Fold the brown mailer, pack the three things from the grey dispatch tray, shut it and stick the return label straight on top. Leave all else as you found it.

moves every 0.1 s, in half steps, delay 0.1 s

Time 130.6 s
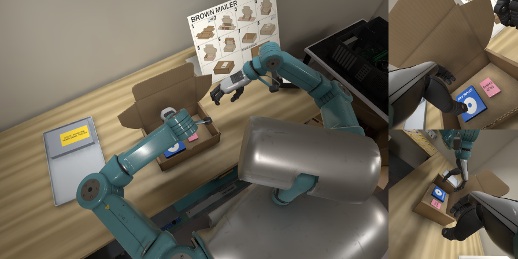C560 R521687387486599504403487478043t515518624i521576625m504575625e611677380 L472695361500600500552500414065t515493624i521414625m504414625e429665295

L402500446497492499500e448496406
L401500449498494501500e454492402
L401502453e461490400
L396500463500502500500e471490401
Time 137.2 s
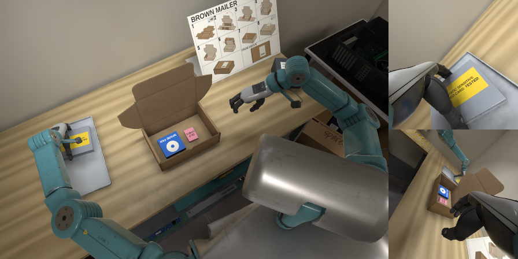C560 R537687377487599507401488493043t515518624i521576625m504575625e625677356 L372720365500600500539500408096t503524616i522398623m504396624e418666282

hold
hold
hold
R531500501500508500500 L501470502
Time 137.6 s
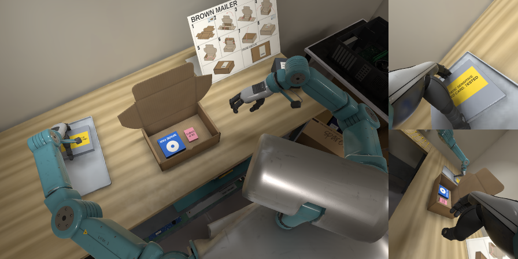C560 R537687377487599507401488493043t515518624i521576625m504575625e625677356 L372720365500600500539500408096t507524617i520397622m503396623e418666282

R562500503500514500500 L503440501
R578500503500518500500 L509418495503502501500
R573500502500518500500 L521422488501506502500t499499500i500503500
R543500503 L541428474500512500500i500502500e471474445
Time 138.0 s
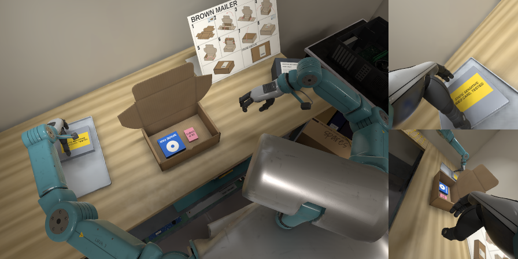C560 R548687378488599508401487501043t515518624i521576625m504575625e635675351 L373710364500600500538500408096t508519619i520403624m502401624e416663279

R517500502 L560436460499518498500
L573452446499516498500
L578472436499510498500
L581486428
